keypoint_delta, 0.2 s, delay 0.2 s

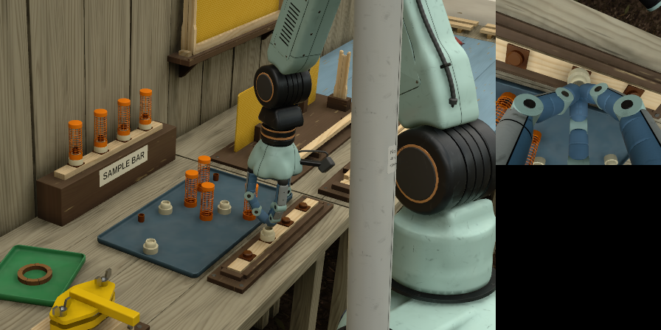R 91 705 1308, 0 100 0, -62 0 -78, 0, tips 0 -6 147, 5 4 148, -7 4 147. Base. Camera 776, 3 42 91, 100 -7 0

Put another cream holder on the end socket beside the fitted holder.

R476498496517501524481501475t500478499i518510499m483509500 B500500500
